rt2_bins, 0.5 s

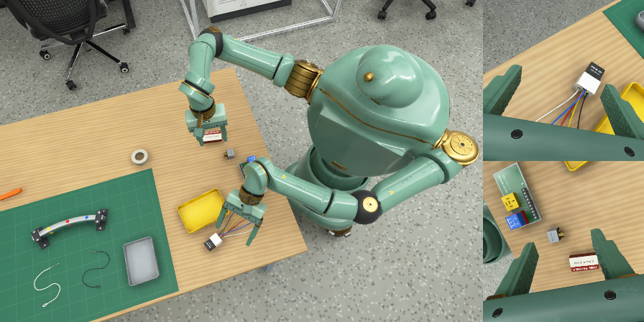R 436 -366 190, 6 18 -98, 69 -72 -9, 62. L 620 -165 96, 71 5 -70, 8 -100 1, 92. Camera 784 -22 1035, -36 -25 -90, -56 83 -1

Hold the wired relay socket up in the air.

0 132 131 129 130 125 144 121 141 106 99 134 113 65 116
